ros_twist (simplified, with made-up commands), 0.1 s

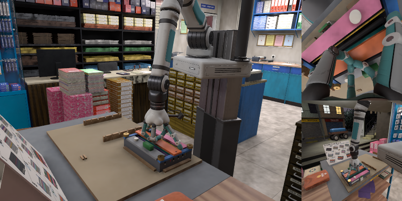R 396 285 62, 1 1 -100, 94 34 1, 1, tips 0 -7 126, 108 -35 133, 7 8 127, -7 6 127, -108 -35 134. Base. Camera 689 1080 485, -30 -91 -27, -95 31 2

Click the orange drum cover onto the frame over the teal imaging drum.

twist: {linear: {x: 0.008, y: 0.006, z: 0.051}, angular: {x: 0.00, y: 0.00, z: 0.00}}
gripper: {position: 0.000}
thumb: {thumb_x: 0.000, thumb_y: -0.023, thumb_z: 0.023}
index: {index_x: -0.026, index_y: 0.008, index_z: 0.021}
middle: {middle_x: 0.013, middle_y: 0.017, middle_z: 0.019}
ring: {ring_x: -0.004, ring_y: 0.000, ring_z: 0.010}
little: {little_x: 0.029, little_y: 0.009, little_z: 0.023}
cmd_vel: {linear: {x: 0.000, y: 0.000}, angular: {z: 0.00}}
